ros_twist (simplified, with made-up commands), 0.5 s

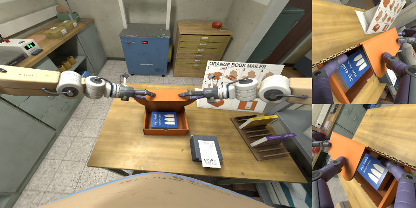R 453 -145 1066, 31 81 -50, 41 -59 -70, 66, tips 0 -42 146, 0 41 147. L 456 38 1066, 28 -82 -50, -43 -57 70, 66, tips 0 42 146, 0 -40 146. Base. Head 0 52. Camera 91 -1 1466, 62 0 -79, 0 -100 0

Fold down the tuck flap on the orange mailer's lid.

right_twist: {linear: {x: 0.013, y: 0.000, z: -0.065}, angular: {x: 0.11, y: 0.26, z: -0.17}}
right_gripper: {position: 0.061}
right_thumb: {thumb_x: 0.000, thumb_y: -0.001, thumb_z: 0.001}
right_index: {index_x: 0.000, index_y: -0.005, index_z: -0.002}
left_twist: {linear: {x: 0.011, y: 0.000, z: -0.066}, angular: {x: -0.09, y: 0.29, z: 0.17}}
left_gripper: {position: 0.056}
left_thumb: {thumb_x: 0.000, thumb_y: 0.003, thumb_z: 0.002}
left_index: {index_x: 0.000, index_y: 0.005, index_z: 0.001}
cmd_vel: {linear: {x: 0.000, y: 0.000}, angular: {z: 0.000}}
head: {pan: 0.00, tilt: 0.00}
